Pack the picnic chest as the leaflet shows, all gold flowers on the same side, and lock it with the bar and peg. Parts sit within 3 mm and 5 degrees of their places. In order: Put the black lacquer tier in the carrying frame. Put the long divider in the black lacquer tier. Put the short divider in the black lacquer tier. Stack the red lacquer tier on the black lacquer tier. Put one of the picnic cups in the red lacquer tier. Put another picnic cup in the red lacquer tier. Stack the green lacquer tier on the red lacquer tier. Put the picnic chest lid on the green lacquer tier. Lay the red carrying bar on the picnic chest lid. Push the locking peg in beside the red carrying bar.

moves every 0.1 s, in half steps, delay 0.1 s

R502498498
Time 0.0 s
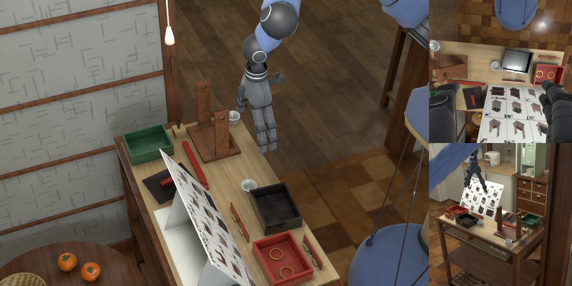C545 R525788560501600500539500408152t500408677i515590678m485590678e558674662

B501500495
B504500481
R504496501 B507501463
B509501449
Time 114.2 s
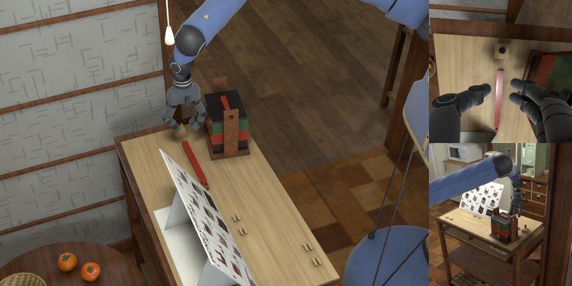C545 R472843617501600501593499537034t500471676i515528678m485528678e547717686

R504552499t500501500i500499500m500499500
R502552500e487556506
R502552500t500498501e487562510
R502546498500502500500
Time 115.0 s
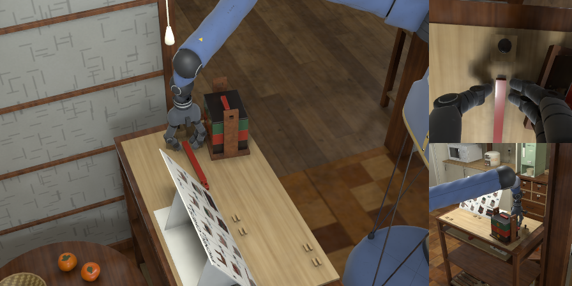C545 R472862617501600501593499536031t500473676i515526678m485526678e544730687

Rt500504500i500497500m500496500
R502498498t500511500i500489500m500489500
Rt500502500i500499500m500499500
Rt500509497i500493498m500493498
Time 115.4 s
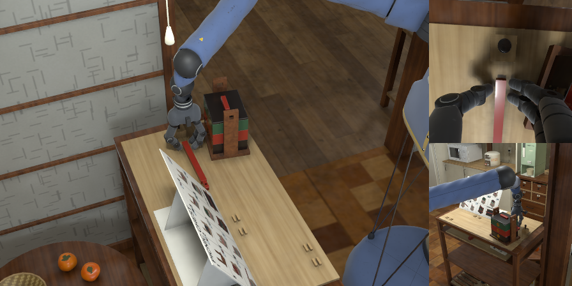C545 R472862617501600501593499536020t500479676i515521678m485520678e544730687

Rt500500501i500495500m500499500
Rt500498501i500497501m500501501
Rt500505498i500498499m500497499
Rt500515493i500493496m500490496
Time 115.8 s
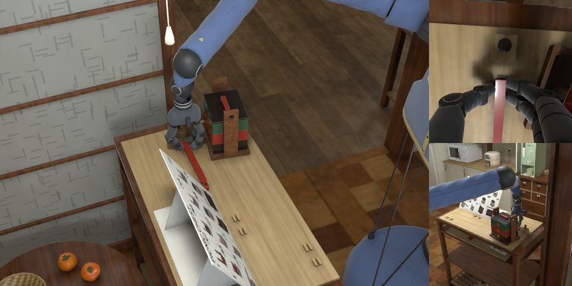C545 R472862617501600501593499536019t500478677i515519678m485520678e544730687

Rt500522490i500487494m500484494
Ri500486494
R504494497i500484494m500484494
R504482497
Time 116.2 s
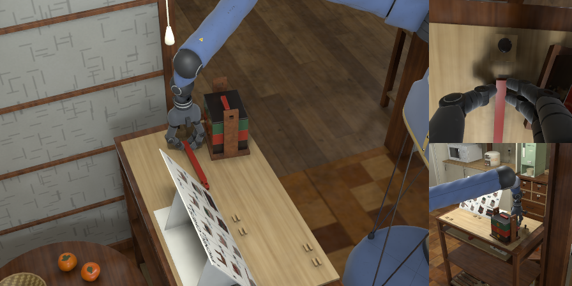C545 R472862617501600501593499536014t500482675i515519677m485519677e544730687

R502466500
R502436500
R502408498
R502392498
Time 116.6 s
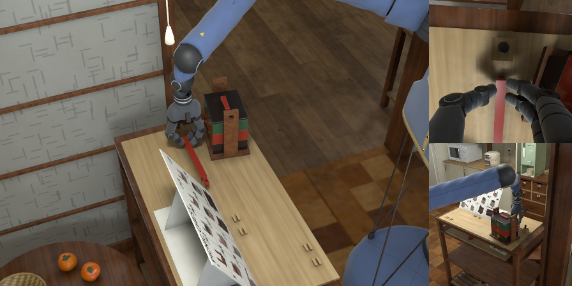C545 R472855617500600501593499536014t500482675i515518677m485519677e545726688

R502388498e518442498
R502390498e517444494
R502390498e517448492
R500390500e517448490
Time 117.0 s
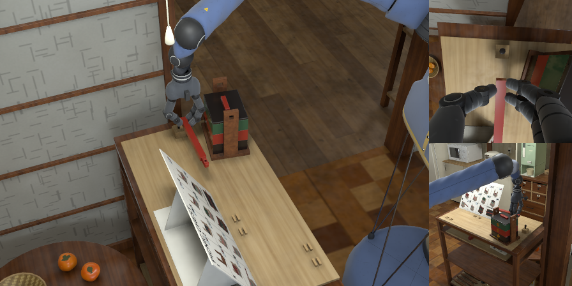C545 R472829617500600500593500536014t500482675i515518677m485519677e551710689

R502394502e522436483
R510408513e527432488
R518428528500502500500e528450510
R527452553
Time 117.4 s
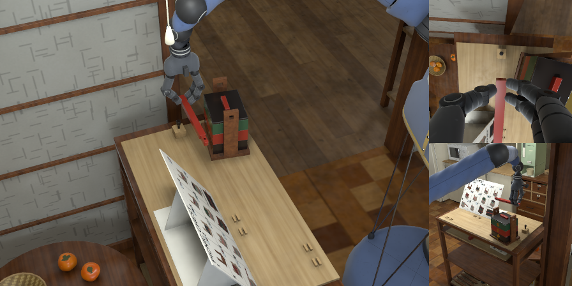C545 R473809619500600500593500536014t500482675i515518677m485519677e555698688

R539476577500504498500
R545490591500506498500
R547496594
R549496592502504500500e543506581
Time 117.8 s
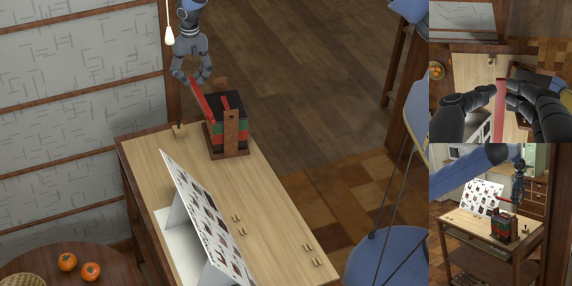C545 R480803634500600500594500533014t500482675i515518677m485519677e564694703

R549496594502506500500e547504578
R549496594500508498500e549508578
R548498596500508498500e551514576
R540498599502506498500
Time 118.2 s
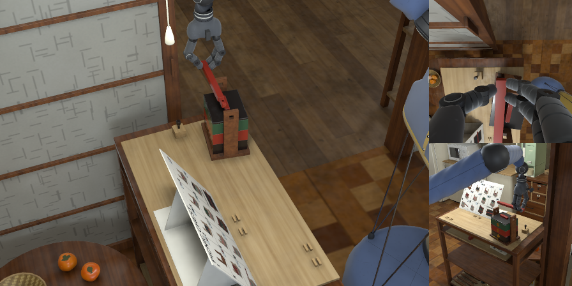C545 R490803656500600500596500529014t500482675i515518677m485519677e576695722

R530496599502506498500
R512496601500506500500
R494498604500504500500e530516540
R482498603502504500500e517510524
